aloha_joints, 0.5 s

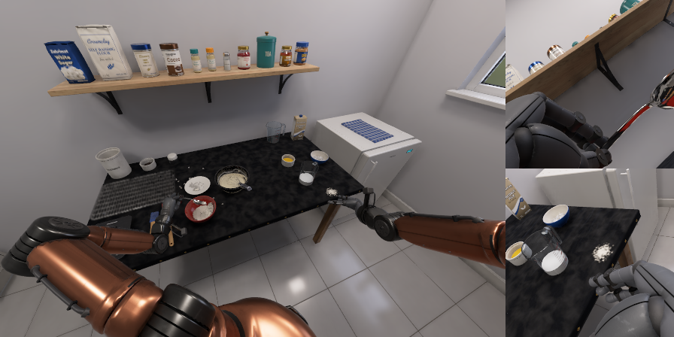R joints 12 34 9 115 -46 -15 97, 562 -89 239, 25 87 -43, 80 -44 -41, 81, tips 13 -10 103, 18 89 104, 3 90 105, -11 90 102. L joints 94 55 30 113 -63 -76 -13, 373 548 140, 84 27 -48, -43 -22 -88, 0, tips 13 -33 104, 19 -43 105, 5 -44 105, -8 -36 47. Torso joints 143. Camera 57 35 760, 68 31 -66, 41 -91 0
[1.642, 0.968, 0.524, 1.969, -1.092, -1.330, -0.235, 0.00, 0.013, -0.033, 0.104, 0.019, -0.043, 0.105, 0.005, -0.044, 0.105, -0.008, -0.036, 0.047, 0.201, 0.589, 0.150, 2.004, -0.795, -0.268, 1.695, 1.00, 0.013, -0.010, 0.103, 0.018, 0.089, 0.104, 0.003, 0.090, 0.105, -0.011, 0.090, 0.102, 0.143]

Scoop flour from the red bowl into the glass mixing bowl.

[1.681, 0.908, 0.552, 2.241, -0.755, -1.510, -0.655, 0.00, 0.015, -0.049, 0.098, 0.018, -0.035, 0.102, 0.005, -0.036, 0.101, -0.008, -0.036, 0.047, 0.201, 0.589, 0.150, 2.004, -0.795, -0.268, 1.695, 1.00, 0.013, -0.010, 0.103, 0.018, 0.089, 0.104, 0.003, 0.090, 0.105, -0.011, 0.090, 0.102, 0.143]
